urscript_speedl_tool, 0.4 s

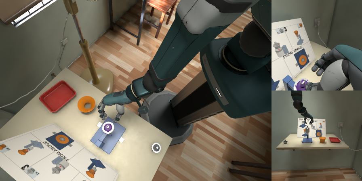R -43 556 117, -17 83 -54, -95 0 31, 28, tips 15 26 124, 21 68 125, 4 69 125. Base. Camera 787, 10 92 39, 99 -11 0

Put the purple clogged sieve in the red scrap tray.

speedl(in_tool([0.000, 0.000, 0.033, 0.01, 0.01, -0.01]), a=5)
rq_move(192)
set_thumb([0.000, 0.006, 0.002])
set_index([0.000, -0.004, 0.000])
set_middle([0.000, -0.003, 0.000])
set_base([0.000, 0.000, 0.000])
